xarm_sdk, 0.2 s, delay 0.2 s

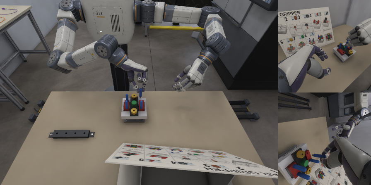R 559 174 161, 57 19 -80, -32 95 -1, 1, tips 15 34 124, 16 56 125, 7 45 63, -10 43 56, -22 42 51. L 529 335 165, -15 -56 -82, -97 25 0, 32, tips 15 -23 124, 24 -71 125, 6 -71 125, -10 -40 66, -21 -39 59. Camera 980 151 607, -67 2 -74, 2 100 1
right.set_servo_cartesian([558.8, 173.6, 160.6, -179.4, 36.8, -161.0])
right.set_gripper_position(9)
right.move_thumb(14.9, 34.4, 123.9)
right.move_index(16.0, 56.0, 125.4)
right.move_middle(6.8, 44.7, 62.7)
right.move_ring(-9.9, 42.8, 55.8)
right.move_little(-21.8, 41.6, 50.8)
left.set_servo_cartesian([529.1, 334.6, 165.4, 179.8, -35.1, -104.6])
left.set_gripper_position(287)
left.move_thumb(15.4, -23.2, 124.3)
left.move_index(24.2, -70.5, 125.3)
left.move_middle(6.2, -70.8, 125.2)
left.move_ring(-9.6, -40.0, 66.1)
left.move_little(-21.4, -39.2, 59.2)

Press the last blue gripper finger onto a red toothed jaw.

right.set_servo_cartesian([557.5, 176.1, 140.4, -180.2, 37.0, -160.2])
right.set_gripper_position(0)
right.move_thumb(16.9, 46.9, 119.5)
right.move_index(18.0, 42.8, 120.5)
right.move_ring(-10.0, 43.0, 55.6)
right.move_little(-21.4, 41.6, 50.8)
left.set_servo_cartesian([529.0, 334.2, 165.5, 179.8, -35.2, -104.6])
left.move_thumb(15.5, -22.9, 124.3)
left.move_index(24.3, -71.3, 125.3)
left.move_middle(6.2, -70.7, 125.2)
left.move_little(-21.2, -39.2, 58.7)
